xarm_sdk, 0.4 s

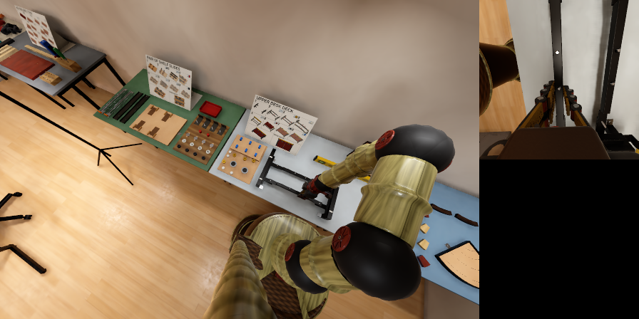R 377 -38 74, 1 0 -100, 100 0 1, 17. Base. Camera 30 218 1056, 36 18 -92, 44 -90 0
arm.set_servo_cartesian([376.5, -38.2, 74.4, 179.5, 0.2, 90.1])
arm.set_gripper_position(110)
base.move(0.0, 0.0, 0.0)

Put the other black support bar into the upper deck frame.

arm.set_servo_cartesian([376.5, -38.5, 59.9, 179.5, 0.2, 90.2])
arm.set_gripper_position(0)
base.move(0.2, 0.1, 0.0)
